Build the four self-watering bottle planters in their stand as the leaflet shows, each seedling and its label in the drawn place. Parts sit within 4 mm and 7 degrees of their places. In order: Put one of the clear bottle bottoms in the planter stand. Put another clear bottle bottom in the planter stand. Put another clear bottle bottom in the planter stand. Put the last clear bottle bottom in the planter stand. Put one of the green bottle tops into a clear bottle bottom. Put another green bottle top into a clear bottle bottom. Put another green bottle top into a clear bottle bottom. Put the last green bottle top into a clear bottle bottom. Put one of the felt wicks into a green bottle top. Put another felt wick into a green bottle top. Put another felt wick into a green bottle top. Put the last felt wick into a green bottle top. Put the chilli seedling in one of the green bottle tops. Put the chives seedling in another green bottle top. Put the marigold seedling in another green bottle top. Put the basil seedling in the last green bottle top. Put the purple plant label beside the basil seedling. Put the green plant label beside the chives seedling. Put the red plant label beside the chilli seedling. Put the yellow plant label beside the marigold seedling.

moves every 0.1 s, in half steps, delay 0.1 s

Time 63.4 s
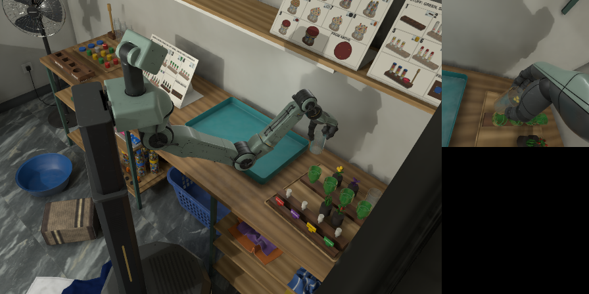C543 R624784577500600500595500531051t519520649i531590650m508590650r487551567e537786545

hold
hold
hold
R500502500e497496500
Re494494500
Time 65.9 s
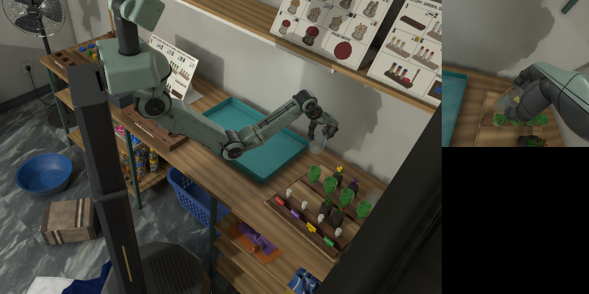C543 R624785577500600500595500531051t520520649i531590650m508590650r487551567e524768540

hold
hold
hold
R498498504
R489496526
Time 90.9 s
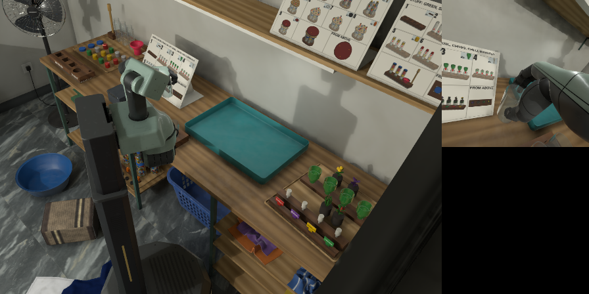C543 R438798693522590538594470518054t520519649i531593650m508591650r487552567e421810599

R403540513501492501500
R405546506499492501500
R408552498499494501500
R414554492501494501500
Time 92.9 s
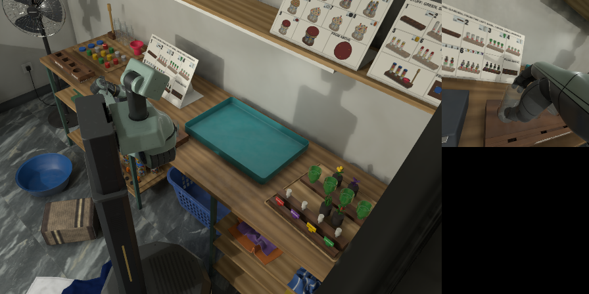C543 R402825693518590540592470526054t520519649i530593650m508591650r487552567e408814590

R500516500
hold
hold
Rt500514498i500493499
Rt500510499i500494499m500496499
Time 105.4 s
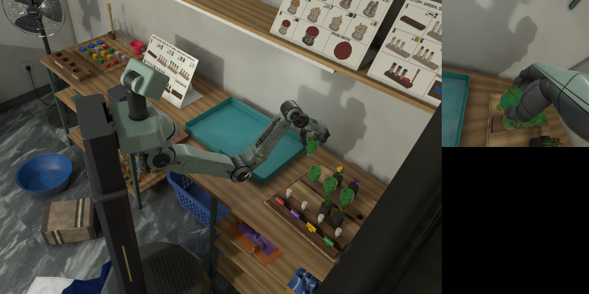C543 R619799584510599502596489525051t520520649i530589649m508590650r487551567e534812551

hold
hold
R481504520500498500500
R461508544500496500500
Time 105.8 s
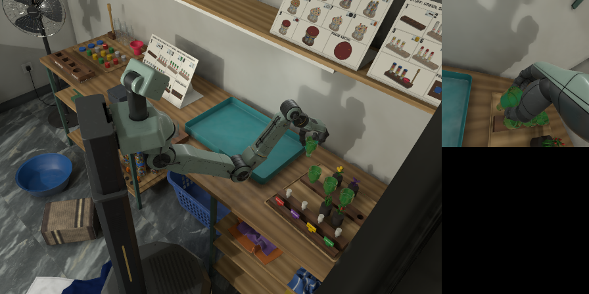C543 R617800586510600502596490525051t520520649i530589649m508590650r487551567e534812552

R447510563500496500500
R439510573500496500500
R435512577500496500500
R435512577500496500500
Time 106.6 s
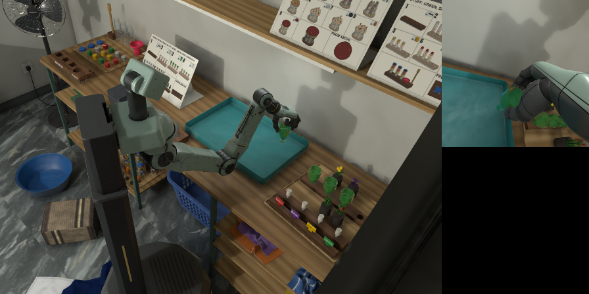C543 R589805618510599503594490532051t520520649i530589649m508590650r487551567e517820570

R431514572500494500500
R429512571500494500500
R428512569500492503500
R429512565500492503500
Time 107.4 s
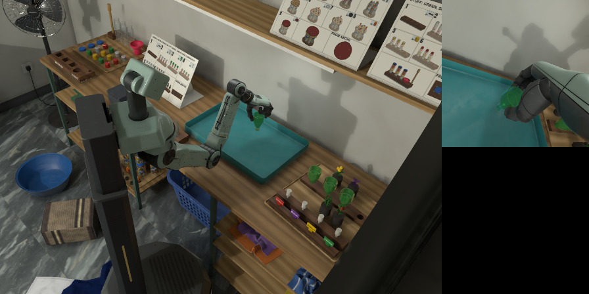C543 R563810642510599504592490539051t520520649i530589649m508590650r487551567e500823582

hold
hold
hold
R500500500
hold
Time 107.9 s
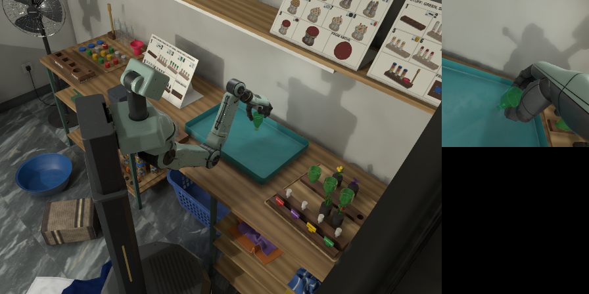C543 R563809642509600504592490539051t520520649i530589649m508590650r487551567e500823582

Re496496496
Re495494491
Re493492490
R500502500e492492488
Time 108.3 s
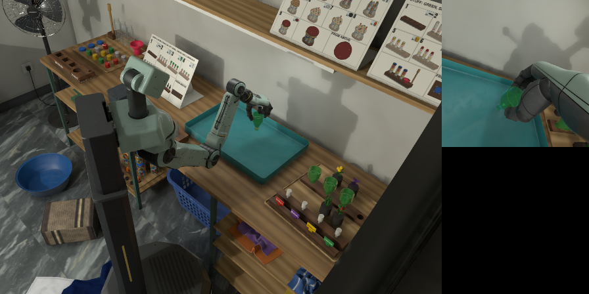C543 R563809642509600504592490539051t520520649i530589649m508590650r487551567e500822581

Re492490488
R500502500e491490487
Re489486485
Re488484484
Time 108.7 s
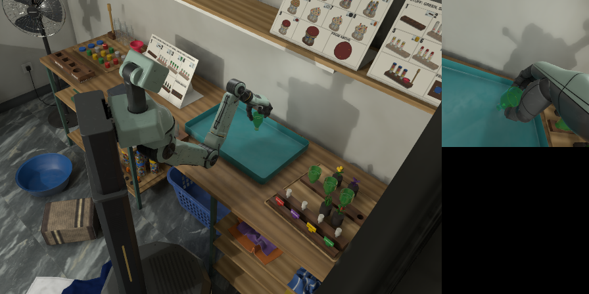C543 R563810642509600504591490539051t520520649i530589649m508590650r487551567e497819578

Re487482482
Re487482482
Re487480482
Re487480482
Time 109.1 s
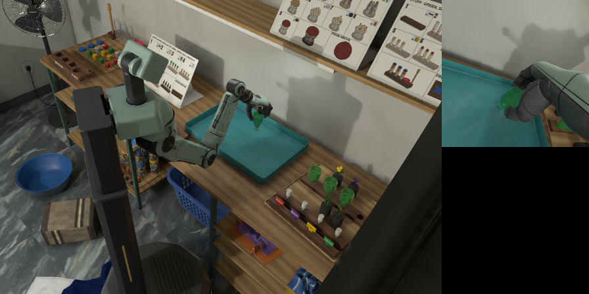C543 R563810642509600504591490539051t520520649i530589649m508590650r487551567e495815574

Re487478482
Re487478482
Re488478484
Re488478484
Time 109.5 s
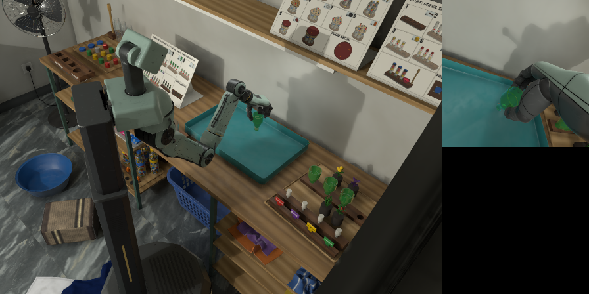C543 R563810642509600504592490539051t520520649i530589649m508590650r487551567e493811571

Re488476484
Re488476484
Re488476484
Re489474485
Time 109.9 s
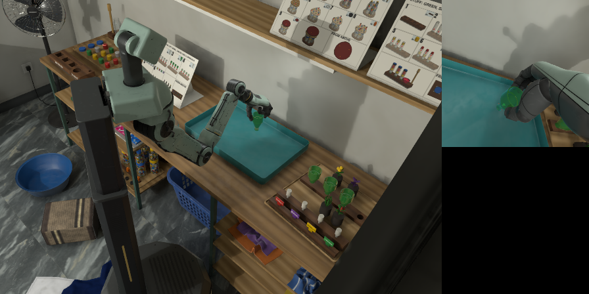C543 R563810642509600504591490539051t520520649i530589649m508590650r487551567e490804567

Re489474485
R500498500e489474485
Re489474485
Re492478488
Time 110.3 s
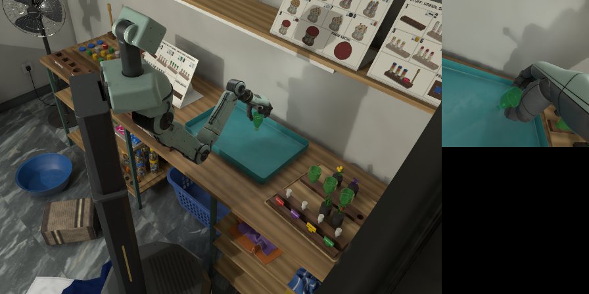C543 R563810643509600504592490539051t520520649i530589649m508590650r487551567e488799565

Re495484491
Re496488493
hold
R499498499e497492497
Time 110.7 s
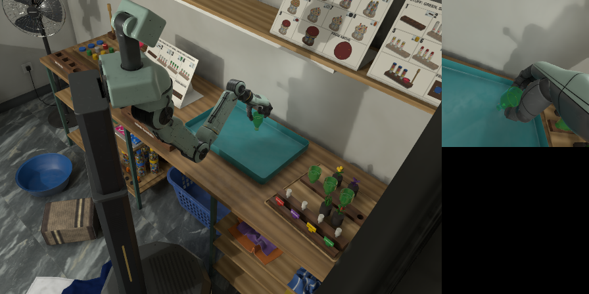C543 R563810643509600504591490539051t520520649i530589649m508590650r487551567e487795563

hold
hold
hold
hold
R477500519501496499500t502513498i500495500m499493498
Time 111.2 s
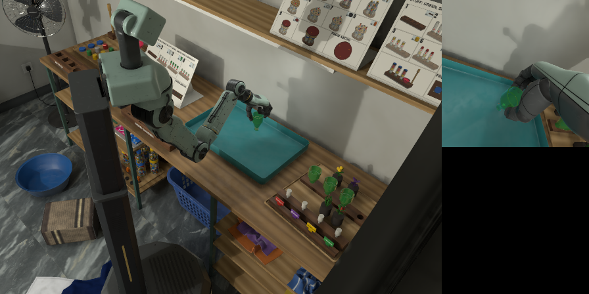C543 R563810642509600504592490539051t520520649i530589649m508590650r487551567e486794562

R450504540501494499500
R427506554499494499500
R415504562500494500500
R410504561500494500500
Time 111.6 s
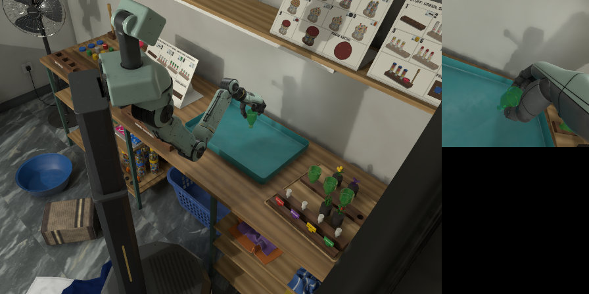C543 R550811652510599504590489543051t521520649i531590650m508590650r487551567e480794566

R406502557500494500500
R404500553500494500500
R403496551501494501500
R402494547500496503500t499513498
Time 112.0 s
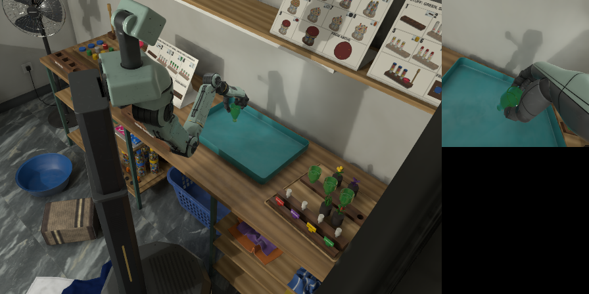C543 R529811664510599505588489547051t521520649i531590650m508590650r487551567e472794570

R399494541499496501500
R398492540500496500500
R397488535500496500500
R397486533
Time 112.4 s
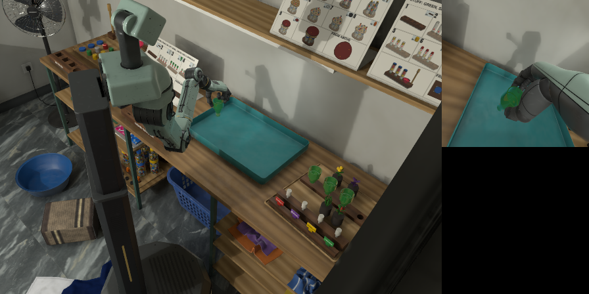C543 R509810672510599505587489549051t520520649i531590650m508590650r487551567e465792574

R397486530500496503500
R396486528
R394482527500498500500
R394482524500496500500
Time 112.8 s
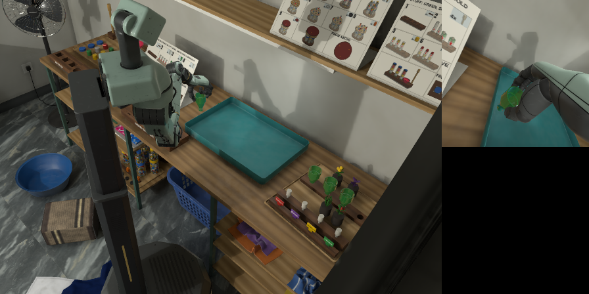C543 R483806680509599505585489551051t520520649i531590650m508590650r487551567e453789580

R394482524
R394482521499498501500
R394480521499498501500
R393482520
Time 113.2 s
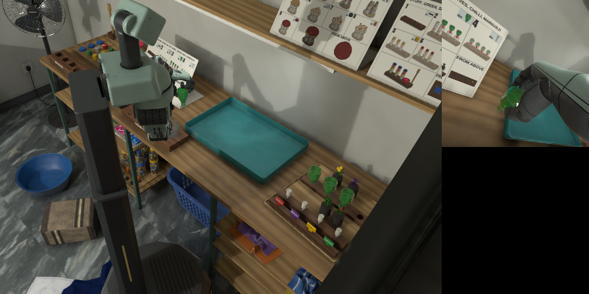C543 R459802685510599505584489552051t520520649i531590650m508590650r487551567e442783586

R395480518500496500500
R395478518501496501500
R395478518500496503500
R395480516
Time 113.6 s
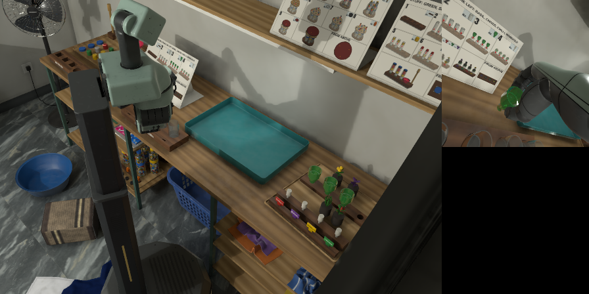C543 R435798689509599505583489554051t520520649i531590650m508590650r487551567e430776591

R395482516500496500500
R392486515
R398494513501496501500
R425512510501496501500
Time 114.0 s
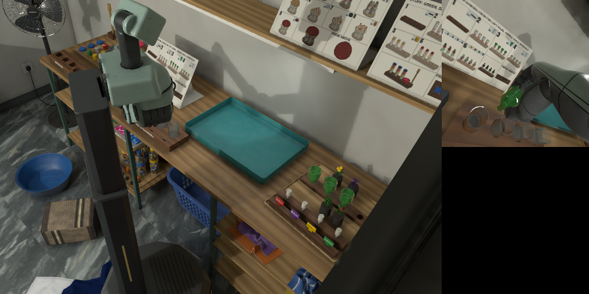C543 R411795692509599505582489556051t520520649i531590650m508590650r487551567e417765594

R454528507
R481522504500498503500
hold
hold
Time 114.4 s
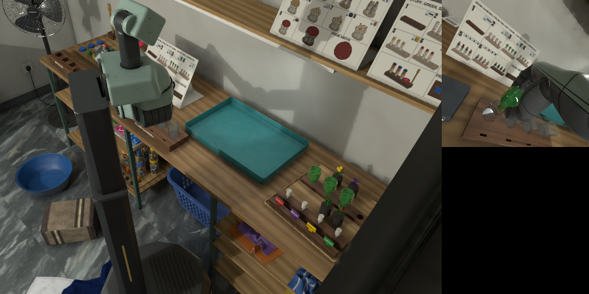C543 R402799693509599505581490558051t520520649i531590650m508590650r487551567e414763595

hold
hold
hold
hold
R500520503
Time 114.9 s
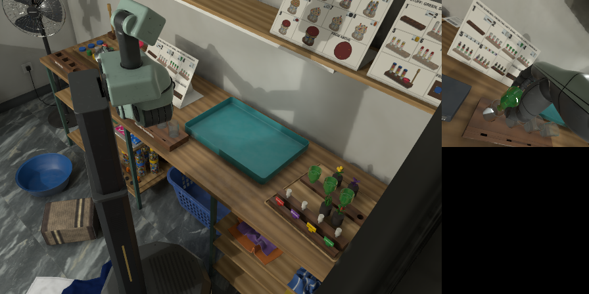C543 R402799693508600505581490558051t520520649i531590650m508590650r487551567e414763595

R500544503
R501556501
R501558501
R500552500
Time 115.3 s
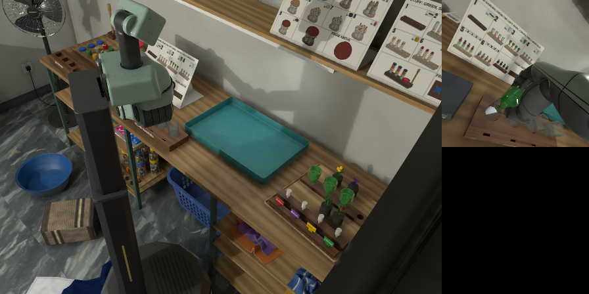C543 R402808694508600505581490558051t520520649i531590650m508590650r487551567e415764594

R499540499
R499520499
R500506500
hold
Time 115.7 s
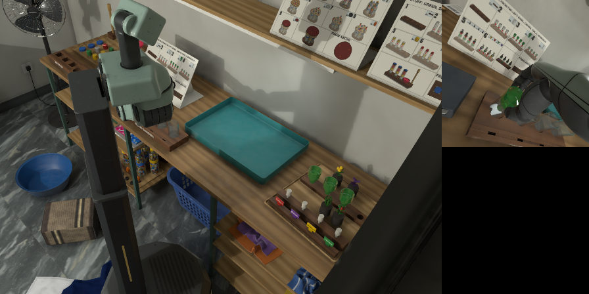C543 R402816694508600505581490558051t520520649i531590650m508590650r487551567e415765593

hold
R501500499500502500500t499510499i499495499m500495499
Rt500503500i500498500m500498500
Rt500499500i500501500m500501500
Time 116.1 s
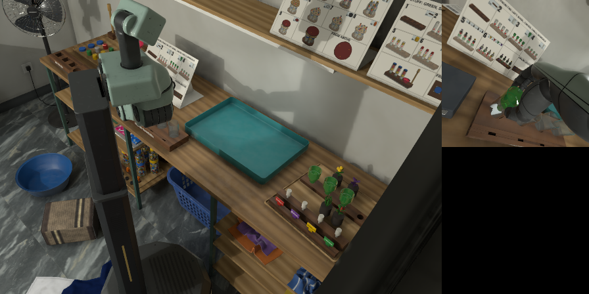C543 R402816694508600505582490557051t520520649i531590650m508590650r487551567e415765594

hold
R500498500i500501500m500501500
Rt501500500i500501500m500501500
Rt500498500i500503500m500503500
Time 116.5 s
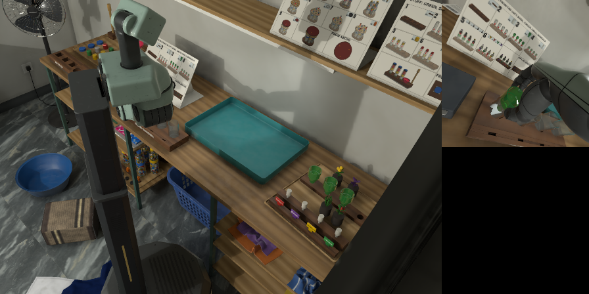C543 R402816694508600505582490557054t520518649i531591650m508592650r487551567e415765594

Rt500493500i500508500m500507500r500499503
Rr500499506
Rt500497500r500499507
R501496499t500501500i500501500m500501500r500499507
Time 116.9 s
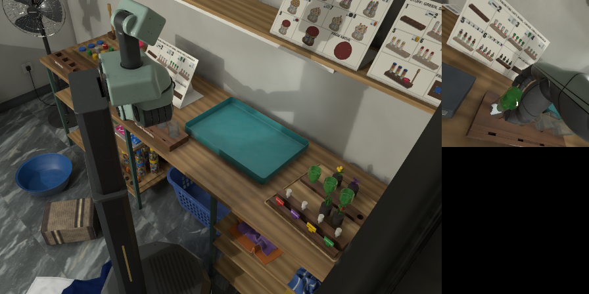C543 R402816694508600505582490557068t520512649i531599650m508599650r487550573e415764594

R503472497t500499500i500502500m500502500r500499506
R509448492r500498505
R531458477
R553484460500502500500
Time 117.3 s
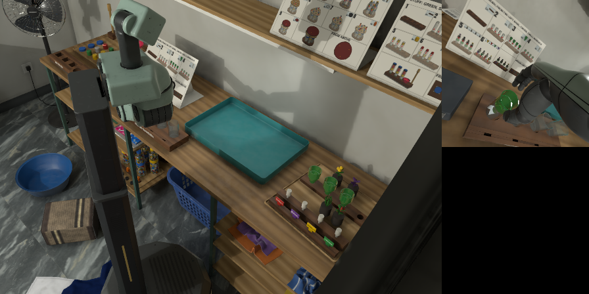C543 R405808692508600506581490557070t520511649i531601650m508601650r487548579e417768592

R566498450500504500500
R577502442497506500500
R585506435497506500500
R589508434497506500500
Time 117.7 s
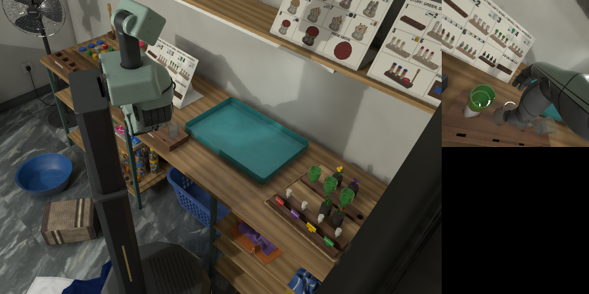C543 R421808679508600505583491554070t520511649i531601650m508601650r487548580e427783582

R589508434497508500500
R589506434497508500500
R589506434497506500500
R589504434499506499500
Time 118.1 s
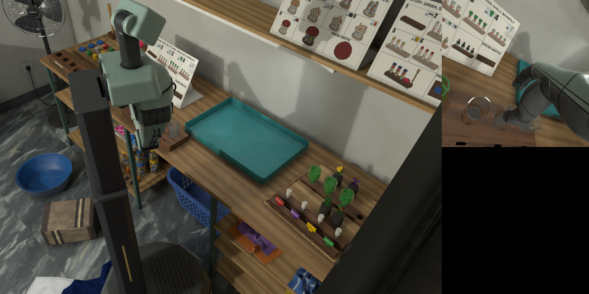C543 R441809665507600504586492550070t520511649i531601650m508601650r487548580e437794571

R590502433499508499500
R592502434499508501500
R590502436499506501500
R590502436497506500500
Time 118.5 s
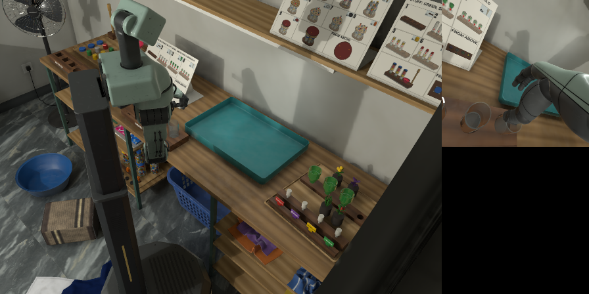C543 R461809650506600504588493546070t520511649i531601650m508601650r487548580e447801559

R589502437499506499500
R589500437499506499500
R590498436497506500500
R589498437497506500500
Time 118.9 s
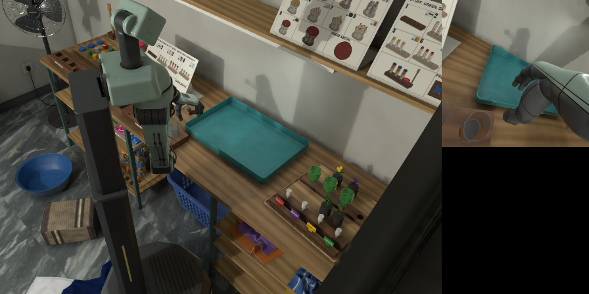C543 R479809638506600503590493543070t520511649i531601650m508601650r487548580e452804551

R589498437499506499500
R589498437499506499500
R589498437499506499500
R589496437500506500500
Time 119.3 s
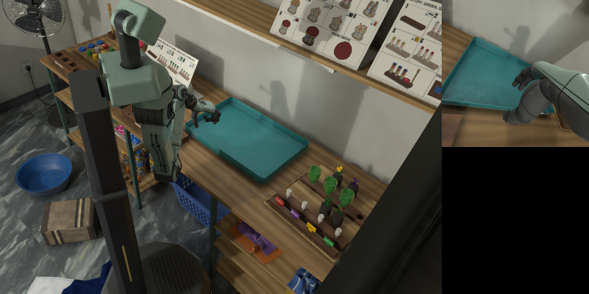C543 R502808622505600502592494539070t520511649i531601650m508601650r487548580e459807540

R589496437500506500500
R590496439499506499500
R590498439499506499500
R589496440499506499500
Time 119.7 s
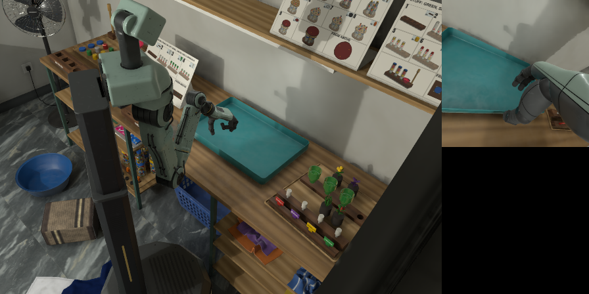C543 R522808608504600502593495535070t520511649i531601650m508601650r487548580e462808534

R589496440499506499500
R590496439499506499500
R579498447499506499500
R544500471
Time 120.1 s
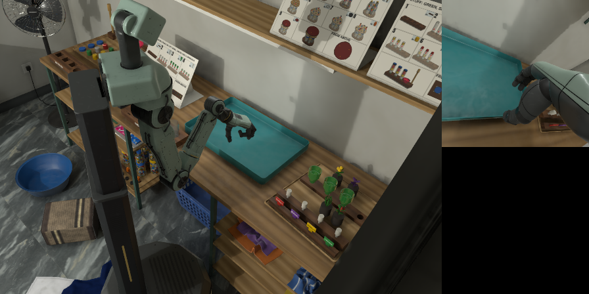C543 R539807597504600502595496532070t520511649i531601650m508601650r487548580e466808533

hold
hold
hold
hold
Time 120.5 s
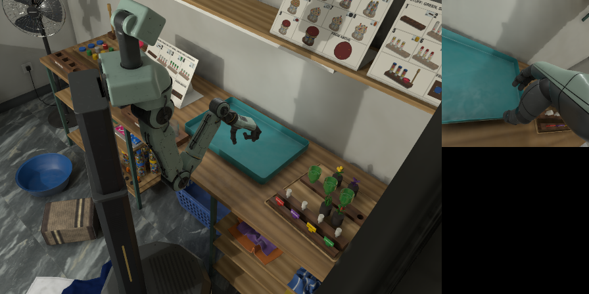C543 R542807595505600501595495531070t520511649i531601650m508601650r487548580e468807533

R542500475501502501500
R580498448501506501500
R593498439500506500500
R594500440499506501500
